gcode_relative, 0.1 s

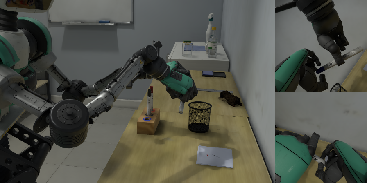R 661 -25 903, 17 39 -90, 95 -31 5, 1, tips 18 35 105, 19 57 108, 7 45 63, -10 43 56, -22 42 51. L 680 24 934, 77 -10 -63, -51 47 -71, 13, tips 17 -27 106, 18 -67 107, 7 -44 74, -10 -40 66, -22 -39 60. Base. Camera 473 -1024 1259, 3 95 -31, 100 -3 0

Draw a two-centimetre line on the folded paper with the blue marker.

T1 G91 G1 X0.0 Y0.0 Z0.0 A0.0 B0.0 C0.0 S0.0
T2 G91 G1 X0.0 Y0.0 Z0.0 A0.0 B0.0 C0.0 S8.0
